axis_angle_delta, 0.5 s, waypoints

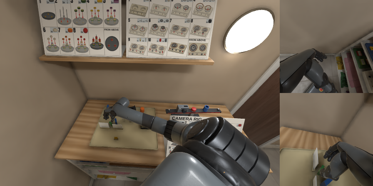R 622 -175 966, -6 23 -97, 96 27 0, 35, tips 17 21 123, 26 72 125, 6 72 125, -13 40 67. L 245 303 725, 26 -76 -60, -49 -64 59, 96, tips 17 13 122, 29 -106 123, 6 -107 125, -18 -107 121. Base. Head -40 42. Camera 115 -54 1656, 57 -48 -67, -64 -77 0

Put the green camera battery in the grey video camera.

right position: -0.1 0.1 -4.0; rotation: -0.98 0.18 -0.01 1.0; gripper: 3.4; thumb: 0.0 0.1 0.0; index: 0.0 -0.1 0.0; middle: 0.0 -0.2 0.0; ring: 0.0 0.0 0.0
left position: 0.0 0.0 0.0
base: 0.0 0.0 0.0
